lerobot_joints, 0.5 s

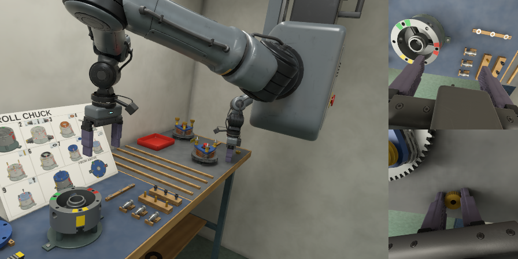R joints 79 80 -119 112 -53 -16 -83, 307 -437 865, 0 0 -100, 35 -94 0, 27. L joints 116 51 -124 113 -72 10 149, 447 293 1074, 0 0 -100, 0 -100 0, 94. Torso joints 590. Base. Camera -107 831 1376, 43 -86 -28, -87 -48 14
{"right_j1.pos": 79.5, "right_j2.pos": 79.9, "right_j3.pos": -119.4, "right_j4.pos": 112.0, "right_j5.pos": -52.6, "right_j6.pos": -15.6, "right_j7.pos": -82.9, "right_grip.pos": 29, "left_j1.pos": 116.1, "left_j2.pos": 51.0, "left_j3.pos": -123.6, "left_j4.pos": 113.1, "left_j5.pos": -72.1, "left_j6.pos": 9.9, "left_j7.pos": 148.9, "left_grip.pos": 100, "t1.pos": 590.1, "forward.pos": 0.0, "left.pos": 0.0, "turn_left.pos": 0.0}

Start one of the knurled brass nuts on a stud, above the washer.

{"right_j1.pos": 84.6, "right_j2.pos": 84.4, "right_j3.pos": -114.6, "right_j4.pos": 117.8, "right_j5.pos": -62.9, "right_j6.pos": -13.8, "right_j7.pos": -83.0, "right_grip.pos": 18, "left_j1.pos": 116.1, "left_j2.pos": 51.0, "left_j3.pos": -123.6, "left_j4.pos": 113.0, "left_j5.pos": -72.0, "left_j6.pos": 9.9, "left_j7.pos": 148.8, "left_grip.pos": 100, "t1.pos": 590.1, "forward.pos": -0.1, "left.pos": 0.0, "turn_left.pos": 0.0}
